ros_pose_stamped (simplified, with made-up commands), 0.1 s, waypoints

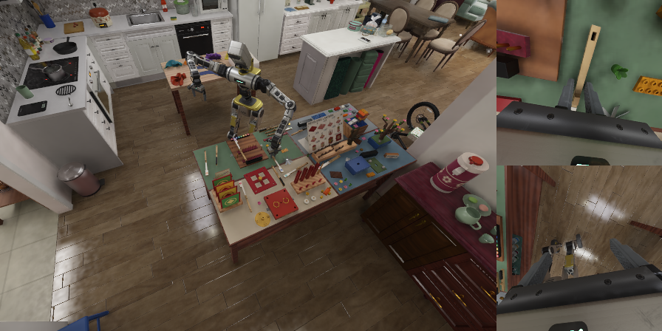R 349 -270 285, 1 0 -100, 0 -100 0, 110. L 392 518 17, 0 0 -100, -82 57 0, 21. Base. Camera 1502 895 1407, -52 -29 -80, -52 86 3
right_pose: {position: {x: 0.3495, y: -0.2704, z: 0.2846}, orientation: {x: -1.000, y: 0.001, z: -0.003, w: 0.001}}
right_gripper: {position: 0.1100}
left_pose: {position: {x: 0.3919, y: 0.5183, z: 0.0175}, orientation: {x: -0.462, y: 0.887, z: 0.001, w: 0.002}}
left_gripper: {position: 0.0207}
base: {forward: 0.0000, left: 0.0000, turn_left: 0.000}

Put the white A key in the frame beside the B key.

right_pose: {position: {x: 0.3498, y: -0.2704, z: 0.2846}, orientation: {x: -1.000, y: 0.001, z: -0.003, w: 0.001}}
left_pose: {position: {x: 0.3921, y: 0.5183, z: 0.0180}, orientation: {x: -0.458, y: 0.889, z: 0.001, w: 0.002}}
base: {forward: 0.0000, left: 0.0001, turn_left: 0.000}
